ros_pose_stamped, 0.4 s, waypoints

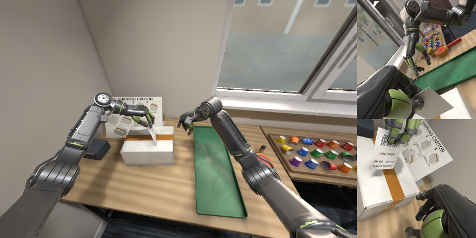R 563 -84 230, 3 2 -100, 80 59 3, 40, tips 15 25 125, 21 102 125, 4 58 126, -12 58 122, -27 62 109. L 572 103 270, 2 -38 -92, -6 92 -38, 0, tips 15 -42 123, 22 -52 125, 4 -54 125, -12 -50 120, -27 -50 110. Base. Head -5 38. Camera 111 -7 664, 79 -6 -62, -8 -100 0
right_pose: {position: {x: 0.5627, y: -0.0836, z: 0.2300}, orientation: {x: 0.451, y: 0.892, z: 0.013, w: 0.008}}
right_gripper: {position: 0.0402}
right_thumb: {thumb_x: 0.0152, thumb_y: 0.0246, thumb_z: 0.1247}
right_index: {index_x: 0.0207, index_y: 0.1019, index_z: 0.1255}
right_middle: {middle_x: 0.0044, middle_y: 0.0578, middle_z: 0.1256}
right_ring: {ring_x: -0.0121, ring_y: 0.0584, ring_z: 0.1218}
right_little: {little_x: -0.0273, little_y: 0.0625, little_z: 0.1092}
left_pose: {position: {x: 0.5724, y: 0.1025, z: 0.2700}, orientation: {x: -0.033, y: 0.980, z: -0.194, w: 0.003}}
left_gripper: {position: 0.0000}
left_thumb: {thumb_x: 0.0153, thumb_y: -0.0423, thumb_z: 0.1235}
left_index: {index_x: 0.0218, index_y: -0.0522, index_z: 0.1254}
left_middle: {middle_x: 0.0039, middle_y: -0.0538, middle_z: 0.1248}
left_ring: {ring_x: -0.0122, ring_y: -0.0497, ring_z: 0.1204}
left_little: {little_x: -0.0274, little_y: -0.0498, little_z: 0.1096}
base: {forward: 0.0000, left: 0.0000, turn_left: 0.000}
head: {pan: -0.082, tilt: 0.659}

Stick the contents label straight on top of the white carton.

right_pose: {position: {x: 0.5626, y: -0.0837, z: 0.2301}, orientation: {x: 0.451, y: 0.892, z: 0.013, w: 0.008}}
right_gripper: {position: 0.0293}
right_thumb: {thumb_x: 0.0152, thumb_y: 0.0327, thumb_z: 0.1247}
right_index: {index_x: 0.0207, index_y: 0.1039, index_z: 0.1253}
right_middle: {middle_x: 0.0044, middle_y: 0.0507, middle_z: 0.1256}
right_ring: {ring_x: -0.0121, ring_y: 0.0519, ring_z: 0.1219}
right_little: {little_x: -0.0274, little_y: 0.0543, little_z: 0.1092}
left_pose: {position: {x: 0.5724, y: 0.1025, z: 0.2701}, orientation: {x: -0.039, y: 0.980, z: -0.196, w: 0.007}}
left_thumb: {thumb_x: 0.0183, thumb_y: -0.0543, thumb_z: 0.1185}
left_index: {index_x: 0.0204, index_y: -0.0416, index_z: 0.1208}
left_middle: {middle_x: 0.0042, middle_y: -0.0499, middle_z: 0.1230}
left_ring: {ring_x: -0.0121, ring_y: -0.0498, ring_z: 0.1208}
left_little: {little_x: -0.0275, little_y: -0.0505, little_z: 0.1096}
base: {forward: 0.0001, left: 0.0003, turn_left: 0.000}
head: {pan: -0.098, tilt: 0.659}
